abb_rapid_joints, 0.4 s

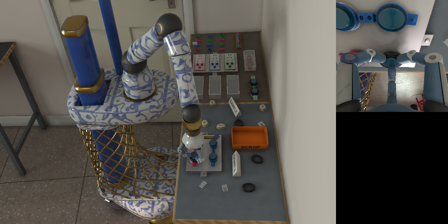R joints 32 39 -21 116 26 31 47, 324 -314 788, -1 0 -100, -48 -88 0, 25, tips 0 -23 130, 17 10 130, -17 10 130. Torso joints 500. Base. Camera 451 -1405 2035, -14 73 -67, 99 10 -11
MoveAbsJ [32.2,38.6,-21.3,115.8,26.0,30.7,46.8], vmax, fine, tool0;
g_MoveTo 25.5;
Set_thumb [0.0,-22.6,130.3];
Set_index [17.0,10.0,129.9];
Set_middle [-17.4,9.8,130.1];
Set_torso [499.8];
Set_base [0.0,0.0,0.0];

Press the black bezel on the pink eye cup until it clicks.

MoveAbsJ [33.1,40.1,-20.3,115.5,26.8,29.4,46.1], vmax, fine, tool0;
g_MoveTo 34.8;
Set_thumb [0.0,-24.3,133.9];
Set_index [22.7,13.2,134.0];
Set_middle [-22.4,13.0,133.9];
Set_base [-0.1,0.1,0.0];
